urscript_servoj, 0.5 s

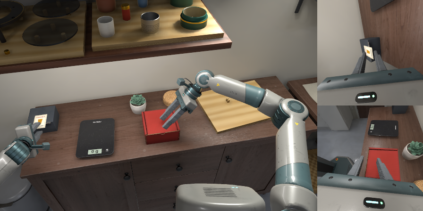R joints 92 33 -85 89 -56 67 -35, 629 -15 124, -15 67 -73, 98 0 -19, 51. L joints 115 80 -123 108 -137 33 -32, 709 543 100, 87 2 -50, -50 -1 -87, 30. Torso joints 549. Base. Camera -69 126 961, 69 -11 -72, -17 -99 -1
servoj([1.6009, 0.5779, -1.4818, 1.5448, -0.9778, 1.1687, -0.6195]) # right
rq_move(154) # right
servoj([1.9996, 1.3939, -2.1533, 1.8817, -2.3965, 0.5696, -0.5564]) # left
rq_move(194) # left
set_torso([0.549])
set_base([0.000, 0.000, 0.0000])

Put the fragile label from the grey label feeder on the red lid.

servoj([1.6011, 0.5782, -1.4819, 1.5457, -0.9780, 1.1682, -0.6190]) # right
servoj([1.9217, 1.3105, -2.1443, 1.7451, -2.4054, 0.4783, -0.5285]) # left
set_base([0.000, 0.000, 0.0003])
